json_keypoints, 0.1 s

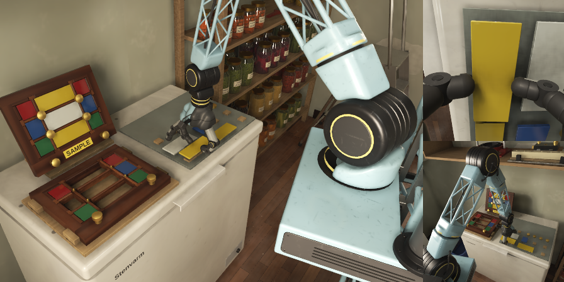R 542 -242 893, 6 -1 -100, 96 -27 6, 39, tips 0 -33 159, 30 103 172, 0 30 161, -30 102 173. Base. Camera 141 690 1649, 28 -76 -58, -93 -37 4
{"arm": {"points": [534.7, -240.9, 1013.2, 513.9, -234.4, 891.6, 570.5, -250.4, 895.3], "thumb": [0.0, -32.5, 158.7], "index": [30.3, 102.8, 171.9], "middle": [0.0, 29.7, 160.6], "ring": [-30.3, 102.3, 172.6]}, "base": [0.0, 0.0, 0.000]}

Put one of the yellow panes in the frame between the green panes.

{"arm": {"points": [538.3, -235.7, 1028.1, 524.4, -231.2, 906.9, 567.1, -243.2, 909.7], "thumb": [0.0, -21.6, 153.6], "index": [30.3, 97.8, 174.9], "middle": [0.0, 12.7, 152.6], "ring": [-30.3, 97.3, 174.6]}}
